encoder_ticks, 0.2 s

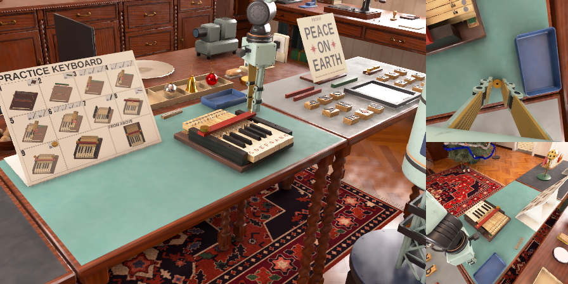R joints 64 47 116 1 17 -44, 328 -619 28, 1 0 -100, -36 -93 0, 27. Torso joints 166. Base. Camera 1451 386 624, -60 -66 -45, -75 66 3
2781,2585,3367,2058,2238,1544,27,166,0,0,2048

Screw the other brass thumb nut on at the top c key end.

2781,2585,3367,2058,2238,1544,0,166,0,0,2048
